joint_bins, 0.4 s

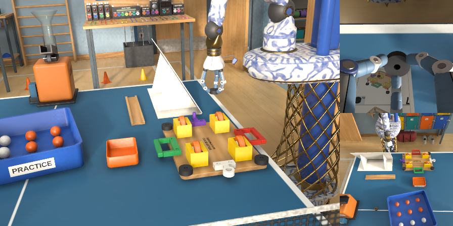R joints -11 34 2 132 -6 14 -40, 380 74 94, -1 -1 -100, 50 86 -1, 33, tips 0 -24 145, 22 13 146, -21 12 146. Torso joints 593. Base. Camera 779 1458 566, -13 -92 -37, -99 16 -5

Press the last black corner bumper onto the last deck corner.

71 132 124 103 136 149 171 32 128 128 129 128 128 128 128 128 128 128 128 128 128
